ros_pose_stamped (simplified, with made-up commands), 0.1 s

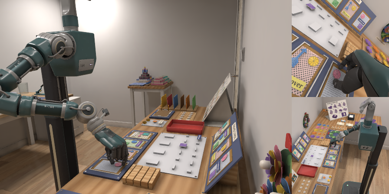R 399 -277 17, 3 0 -100, 100 -5 3, 18, tips 15 24 124, 15 70 125, 7 44 67, -10 42 60, -22 41 54. Base. Camera 740 -919 420, -31 93 -21, 95 31 -4
pose: {position: {x: 0.3994, y: -0.2770, z: 0.0171}, orientation: {x: 0.725, y: 0.688, z: 0.009, w: 0.010}}
gripper: {position: 0.0178}
thumb: {thumb_x: 0.0152, thumb_y: 0.0242, thumb_z: 0.1239}
index: {index_x: 0.0153, index_y: 0.0700, index_z: 0.1253}
middle: {middle_x: 0.0068, middle_y: 0.0439, middle_z: 0.0669}
ring: {ring_x: -0.0096, ring_y: 0.0418, ring_z: 0.0596}
little: {little_x: -0.0218, little_y: 0.0406, little_z: 0.0539}
base: {forward: 0.0000, left: 0.0000, turn_left: 0.000}

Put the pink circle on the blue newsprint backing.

pose: {position: {x: 0.3989, y: -0.2774, z: 0.0185}, orientation: {x: 0.725, y: 0.688, z: 0.009, w: 0.010}}
gripper: {position: 0.0194}
thumb: {thumb_x: 0.0153, thumb_y: 0.0225, thumb_z: 0.1240}
index: {index_x: 0.0154, index_y: 0.0698, index_z: 0.1253}
middle: {middle_x: 0.0068, middle_y: 0.0441, middle_z: 0.0664}
ring: {ring_x: -0.0097, ring_y: 0.0418, ring_z: 0.0591}
little: {little_x: -0.0208, little_y: 0.0409, little_z: 0.0534}
